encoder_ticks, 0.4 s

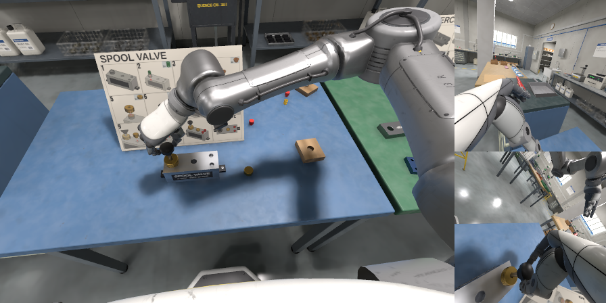R joints 83 36 -83 123 77 -39 -17, 469 127 139, 25 16 -96, -47 88 3, 22, tips 14 20 134, 17 68 136, 7 49 67, -11 46 60. L joints -29 80 58 144 -135 98 -57, 412 514 330, 75 6 -66, -7 -98 -18, 104, tips 9 10 133, 25 -112 135, 6 -113 135, -11 -113 131. Torso joints 739. Base. Head -6 54. Camera 127 -5 578, 58 -6 -81, -10 -100 0
2997,2461,1105,3446,2929,1601,1849,22,14,20,134,17,68,136,7,49,67,-11,46,60,1718,2964,2709,3686,511,3167,1396,104,9,10,133,25,-112,135,6,-113,135,-11,-113,131,739,0,0,2048,1983,2662

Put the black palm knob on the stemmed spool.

2986,2458,1098,3444,2914,1604,1850,7,15,38,131,19,52,130,7,49,68,-11,45,61,1718,2964,2709,3686,511,3167,1396,104,9,10,133,25,-112,135,6,-113,135,-11,-113,131,739,0,0,2048,1985,2662
